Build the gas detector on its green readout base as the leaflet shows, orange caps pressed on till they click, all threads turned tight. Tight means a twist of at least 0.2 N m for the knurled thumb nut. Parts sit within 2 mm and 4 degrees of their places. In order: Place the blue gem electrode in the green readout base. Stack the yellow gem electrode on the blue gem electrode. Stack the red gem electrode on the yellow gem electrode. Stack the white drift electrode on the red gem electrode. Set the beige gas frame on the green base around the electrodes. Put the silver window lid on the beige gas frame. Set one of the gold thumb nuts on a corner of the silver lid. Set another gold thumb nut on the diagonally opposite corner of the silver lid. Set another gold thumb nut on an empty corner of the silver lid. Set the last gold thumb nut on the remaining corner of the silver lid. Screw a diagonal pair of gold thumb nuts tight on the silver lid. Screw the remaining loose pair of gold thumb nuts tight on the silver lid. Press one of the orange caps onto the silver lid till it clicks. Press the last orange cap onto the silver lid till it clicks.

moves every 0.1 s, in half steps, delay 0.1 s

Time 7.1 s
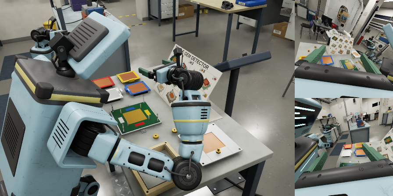C533 R499602472442510581581501558110e522657381 L404595561599506485486480403110e344669561

hold
B499501499
B498504495
B496509491
B493513486
B491517482
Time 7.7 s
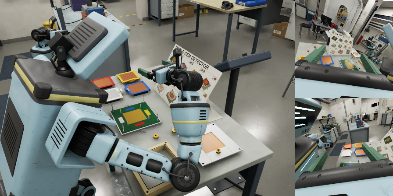C533 R498602471444510582582501557110e517657379 L405595562598506483485480403110e344669564

B489521478
B487525475
B486527471
B485530468
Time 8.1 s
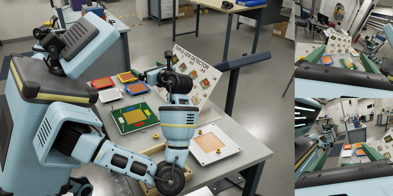C533 R490602469450510586586501550110e502657375 L404595566597506476478480405110e344669573

B484533466
B483535463
B482536462
B481537461
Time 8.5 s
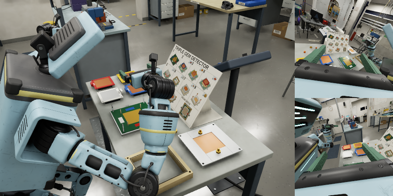C533 R479602466459510591591501541110e479657371 L403595573594506466467480408110e345669586

B481538460
B481538460
B482537461
B482536462
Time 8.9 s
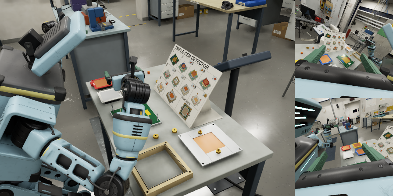C533 R465602464471510595596501529110e454657370 L404595579589506454456480412110e347669600

B483534464
B484532466
B485530468
B486527471
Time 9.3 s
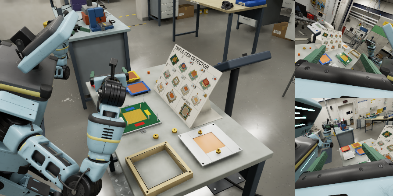C533 R453602464482510598598501518110e433657372 L405595585583506445447480418110e351669611

B488524475
B490520479
B491517482
B493513486
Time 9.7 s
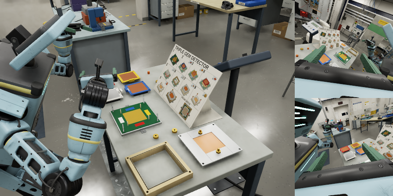C533 R445602465489510599599501511110e419657374 L406595589579506439441480422110e354669619

B495509491
B498504496
hold
hold
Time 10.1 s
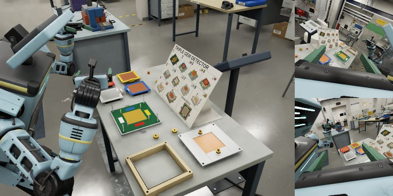C533 R443602466491510599600501509110e416657375 L406595591577506437439480423110e355669621

hold
hold
hold
hold
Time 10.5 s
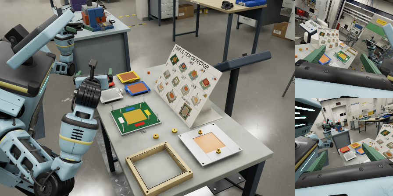C533 R443602465491510599600501509110e416657375 L406595591577506437439480423110e355669621

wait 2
L502502499
L508504498499500503500
L513506494499500505500e507498500
L518508491498500508500e513496499
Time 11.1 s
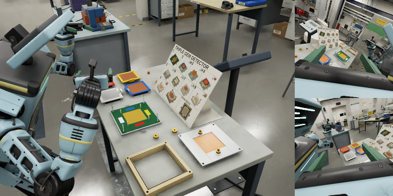C533 R443602465491510599600501509110e416657375 L408596590577507437439479423110e355669621

L523510488499500510500e513496499
L528514488498500513500e514496501
L529518487498500515500e516496500
L535518484499498514500e518494499
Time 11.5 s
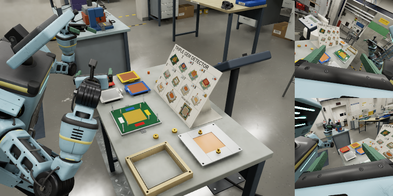C533 R443602465491510599600501509110e416657375 L413599588576513437441473424110e359668621

L537520480500498516500e522494498
L539524476500498519500e522494498
L541526475498498520500e522492498
L543528471499496522500e524492497
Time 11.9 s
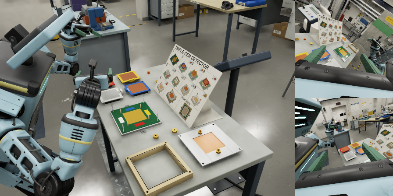C533 R443602465491510599600501509110e416657375 L422603583575523438447465423110e363666620

L544532468502496522500e528490497
L543534467504494521500e528490497
L544536464502494522500e528490497
L543538462505492523500e528486497
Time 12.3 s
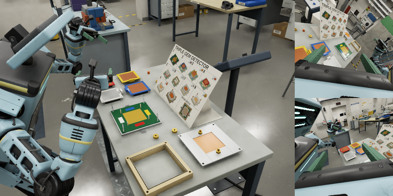C533 R443602465491510599600501509110e416657375 L432611576572536441456457421110e370664619

L541540463506490522500e529484494
L540542462506490522500e529484494
L538544463509490523500e530484496
L535546465511488522500
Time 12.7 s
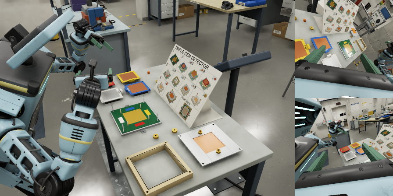C533 R443602465491510599600501509110e416657375 L441620568568551448470454416110e377660618

L532546464511486519500
L529546466512486516500e528482492
L526546470512484516500e525480494
L526546473514484515500e524478497
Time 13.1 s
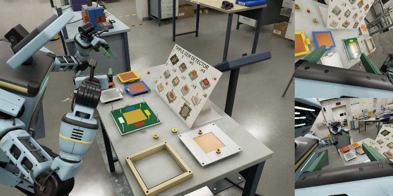C533 R443602465491510599600501509110e416657375 L448630560565565460486458410110e383656617

L522546475514484512500e525478494
L520546479515482510500e523480495
L517544482516482507500e520478495
L513542487516484507500e518478496
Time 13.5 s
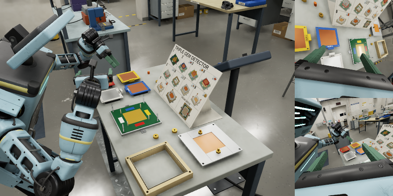C533 R443602465491510599600501509110e416657375 L454640555563574476502468405110e388651616

L513538490515484505500e518478496
L513538494515482502500e517478494
L510534497516484500500e516478495
L507532500513486499500e513480494
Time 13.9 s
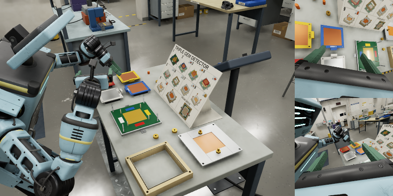C533 R443602465491510599600501509110e416657375 L457649553562578494516480403110e392646615

L507530503513486499500e511482498
L508526505514486496500e511480495
L505522504512488497500e511482495
L503520505510488497500e510484497
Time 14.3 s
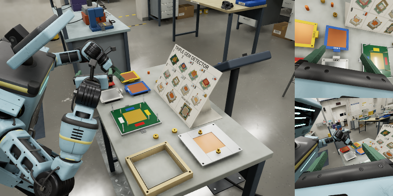C533 R443602465491510599600501509110e416657375 L458655554564577509526490404110e394642614

L504520507511490495500e508484498
L503516510511492495500e504488500
L502512508507492496500e505488497
L501512506507492496500e504488500
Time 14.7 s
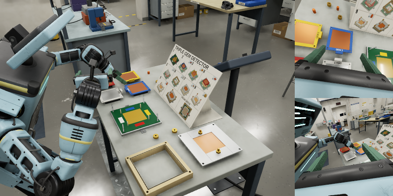C533 R443602465491510599600501509110e416657375 L459659556565574520533496406110e396639614

L501508506507494496500e504490500
L501506506505496497500e501494502
L500506504e500496500
L500504504502498499500e500496500
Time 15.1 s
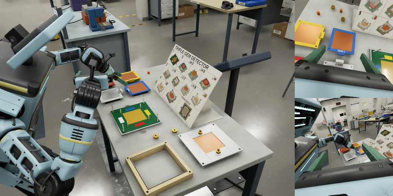C533 R443602465491510599600501509110e416657375 L459661557566571526537499407110e396637613

hold
hold
L500512500500500500460
L499524498500500500460
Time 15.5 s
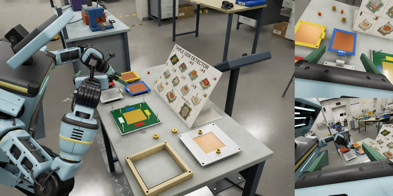C533 R443602465491510599600501509110e416657375 L459662557566570527538500407110e396637614

L499530498501500502460
L501526497500500500460
L500516500500500500472
hold
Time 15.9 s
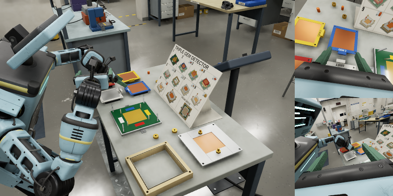C533 R443602465491510599600501509110e416657375 L459668557566571527538500407059e396640613

L500500500
hold
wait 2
L504510502
L510522505500498500500
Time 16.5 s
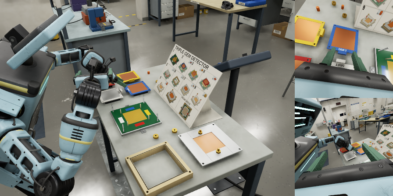C533 R443602465491510599600501509110e416657375 L460668557566571527538500407052e396641613

L514534508499498498500
L516540507
L511536507
L504528502
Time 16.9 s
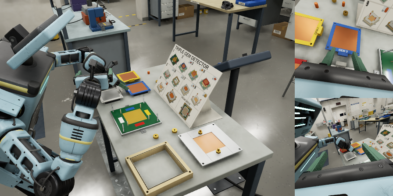C533 R443602465491510599600501509110e416657375 L463676559566570527539500408052e394644613

L500516500
hold
hold
L500498500500500500460
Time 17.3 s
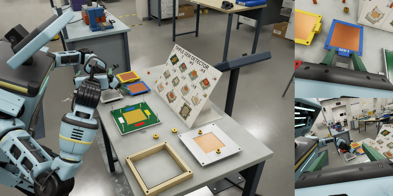C533 R443602465491510599600501509110e416657375 L463678559566570527538500408052e394645613

L500498500500500500460
L500500500500500500460
L500500500500500500464
L500498500
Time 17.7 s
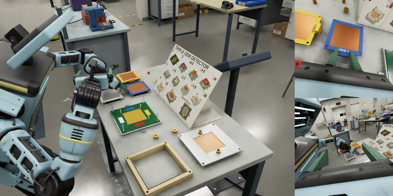C533 R443602465491510599600501509110e416657375 L463678559566570527538500408033e394645613

L500484500e504486500
L500466500
L500458500
L502462499
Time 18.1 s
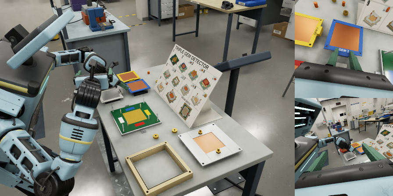C533 R443602465491510599600501509110e416657375 L463672559566570527538500408033e395642614

L502476499
L500492500
hold
hold
L500484500
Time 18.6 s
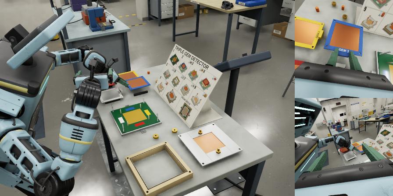C533 R443602465491510599600501509110e416657375 L463669559566570527538500408033e395641614

L501466497500502500500
L503454486500512500500
L506454475500522500500
L507470465500530500500
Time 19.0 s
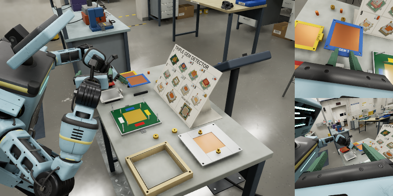C533 R443602465491510599600501509110e416657375 L463662557567570523533500405033e396637614

L508490460499534498500
L508500460499534498500e494494506
L508500463500534500500
L507498461500536500500
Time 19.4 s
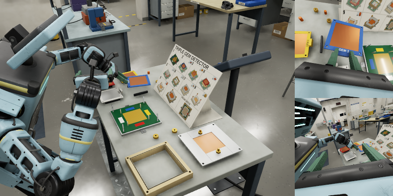C533 R443602465491510599600501509110e416657375 L465659548571570505508500400033e395636615

L507500461500536500500
L507500461500534500500
L507500461499534498500
L507500461499534498500
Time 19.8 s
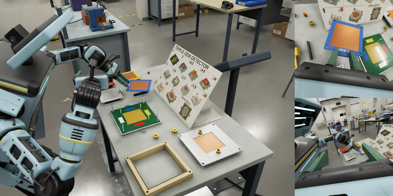C533 R443602465491510599600501509110e416657375 L467659539570570486481500402033e395636615

L504500460500536500500
L504500460500536500500
L504500460500534500500e507494496
L505500462500534500500
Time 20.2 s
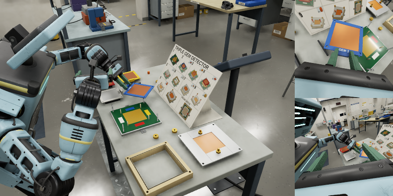C533 R443602465491510599600501509110e416657375 L468659531564570468455500411033e396636614

L505498462500534500500
L502498461500536500500
L502498461499536498500
L503500463499534498500
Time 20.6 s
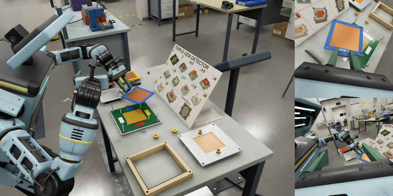C533 R443602465491510599600501509110e416657375 L469659522552571453432501426033e399636611

L501500464500534500500
L500500462500536500500
L501504464500534500500
L502520468500532500500
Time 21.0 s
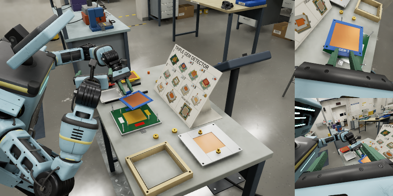C533 R443602465491510599600501509110e416657375 L469659514538571440415501447033e404637606

L501536471500528500500
L500542484
L500538496500504500500e499512498
L500522500
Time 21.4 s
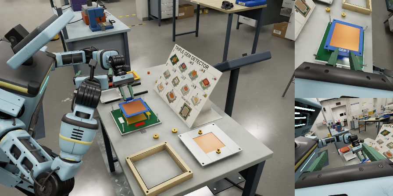C533 R443602465491510599600501509110e416657375 L470667509528571435408501461033e406641603

hold
hold
hold
L500506500499500498500
L500512500
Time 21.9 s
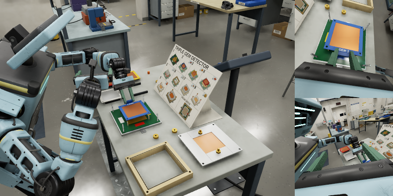C533 R443602465491510599600501509110e416657375 L470669509528571435408501461033e406642603

L500516500
L500516500
L500520500500502500500
L500526500
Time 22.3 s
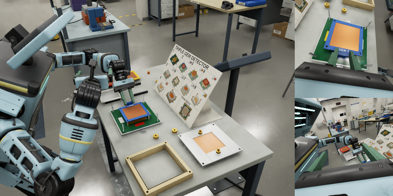C533 R443602465491510599600501509110e416657375 L470672509528570435408501461033e405644603

L500528500
L500524500
L500514500
hold
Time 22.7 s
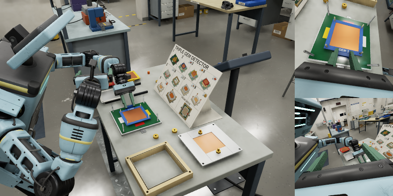C533 R443602465491510599600501509110e416657375 L470678509528571435408501462033e405646603

hold
L500500500500500500513
hold
hold
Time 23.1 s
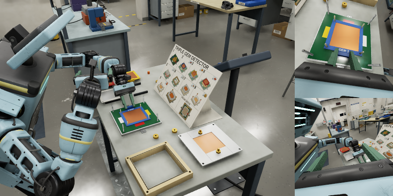C533 R443602465491510599600501509110e416657375 L470678509528570435408501462046e405646603

hold
L500498500
L500486500
L500472500
L500466500
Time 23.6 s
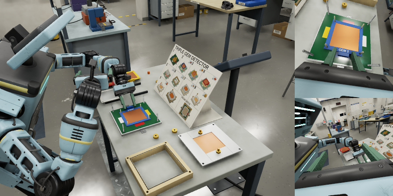C533 R443602465491510599600501509110e416657375 L470676509528570435408501462046e405645603

L500468500
L500480500
hold
hold
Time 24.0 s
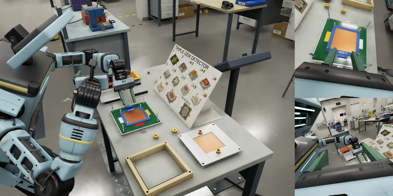C533 R443602465491510599600501509110e416657375 L470671509528570435408501462046e405643603

L499500514500500500506
L499498533
L499498559497500499500
L498498578
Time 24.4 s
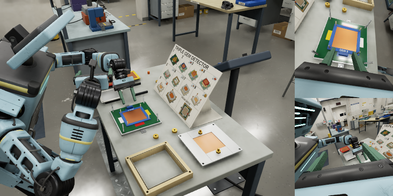C533 R443602465491510599600501509110e416657375 L470670514528570434408501462052e402643607

L500498592497500499500
L500496596e450492545
L498496597497500499500e449490543
L499494594e450492537
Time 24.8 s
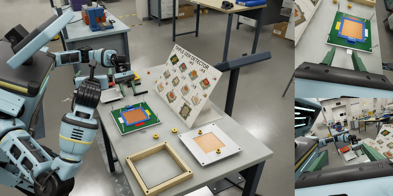C533 R443602465491510599600501509110e416657375 L469670534528569433408501462052e390642617

L499498594497500499500e453496531
L499496594497500499500e456496527
L499498599497500499500e461494524
L499498599497500499500
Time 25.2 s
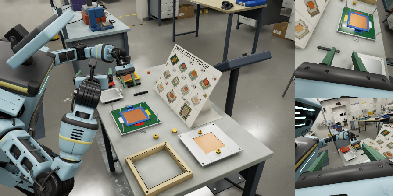C533 R443602465491510599600501509110e416657375 L469669556529567432408501462052e381641623

L498496597
L499496594499500498500
L500498592497500499500
L498498585497500499500
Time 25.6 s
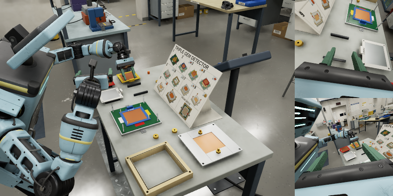C533 R443602465491510599600501509110e416657375 L468668577530565430408501462052e375640626

L499496564
L500498542
L500500519
L500500504
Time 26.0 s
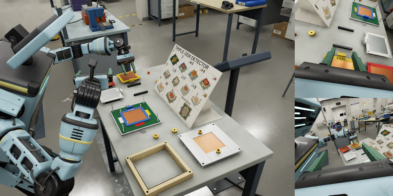C533 R443602465491510599600501509110e416657375 L467667590530564430408501462052e374639626

hold
hold
L503510493
L504522488498500501500
L506534482
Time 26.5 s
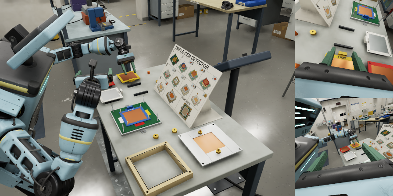C533 R443602465491510599600501509110e416657375 L468669589530564430408501462052e375640626

L507540484
L504538488
L501530495
L501516497
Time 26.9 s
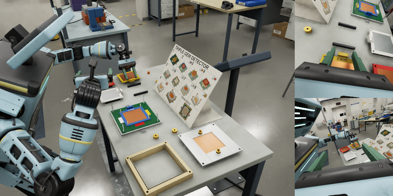C533 R443602465491510599600501509110e416657375 L469677586530564429408501462052e376644625

hold
hold
L500500500499500498460
L500500500499500498460
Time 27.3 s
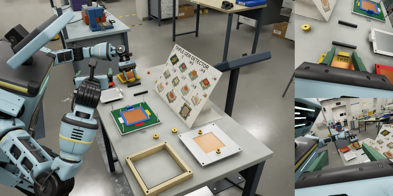C533 R443602465491510599600501509110e416657375 L469678586530564429408501462050e375644625

L498500501500498500460
L500498500500498500465
L501496502500500500500
L502482499
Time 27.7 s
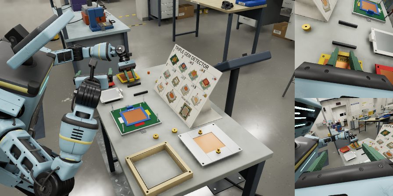C533 R443602465491510599600501509110e416657375 L469678586531564429408501461033e375644625

L502466499e502482503
L500458500
L498460501
L500476500
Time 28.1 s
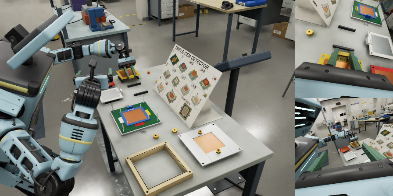C533 R443602465491510599600501509110e416657375 L469670586531564429408501461033e375640626

hold
L500500500
hold
L500496500
L502482499
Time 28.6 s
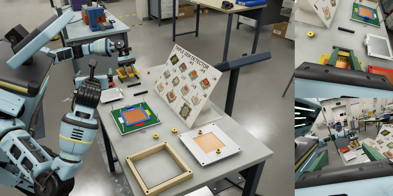C533 R443602465491510599600501509110e416657375 L469669586531564429408501461033e375640626

L504468491500496500500
L509472469500484500500
L517482447501472502500
L522492433503466501500
